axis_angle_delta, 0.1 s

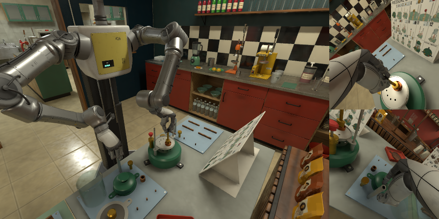R 423 -243 121, 1 0 -100, 100 0 1, 15, tips 15 28 134, 17 73 135, 7 47 80, -11 43 71. L 547 1 210, 0 0 -100, -15 -99 0, 6, tips 17 -39 134, 26 -59 135, 7 -63 135, -11 -47 60. Base. Camera 980 -506 700, -59 65 -48, 74 67 0

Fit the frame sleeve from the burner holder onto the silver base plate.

right gripper: 1.5; thumb: 0.0 0.1 -0.1; index: 0.0 0.0 0.0; middle: -0.1 0.0 0.0; ring: 0.0 0.0 0.0
left position: -0.1 0.0 0.0; rotation: 0.01 0.02 -1.00 6.1; gripper: 0.0; thumb: -0.3 -1.3 -0.4; index: -0.2 0.6 -0.2; middle: 0.0 0.5 -0.3; ring: 0.0 0.0 0.0
base: 0.0 0.0 0.0
